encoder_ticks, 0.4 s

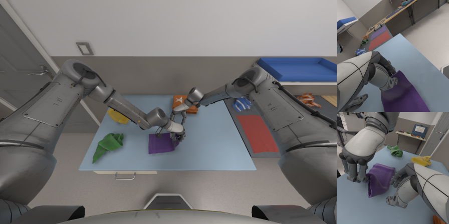R joints 83 30 -134 61 6 54 83, 597 -69 861, -38 -1 -92, -4 100 0, 37, tips 14 24 134, 24 77 135, 7 77 135, -11 78 131. L joints 86 31 -125 102 -4 -3 88, 475 -55 859, -6 -2 -100, -7 100 -2, 4, tips 18 -44 132, 24 -63 135, 7 -65 136, -11 -61 132. Torso joints 801. Base. Head 0 48. Camera 137 0 1497, 67 0 -75, 0 -100 0
2998,2385,526,2742,2116,2664,2989,37,14,24,134,24,77,135,7,77,135,-11,78,131,3026,2402,623,3208,2005,2019,3044,4,18,-44,132,24,-63,135,7,-65,136,-11,-61,132,801,0,0,2048,2047,2594

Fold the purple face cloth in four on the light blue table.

2944,2468,617,2794,2078,2606,3095,37,14,24,134,24,78,135,7,78,135,-11,78,131,3024,2402,623,3206,2005,2019,3043,0,19,-57,127,23,-54,132,6,-57,132,-11,-59,131,802,0,0,2048,2048,2594
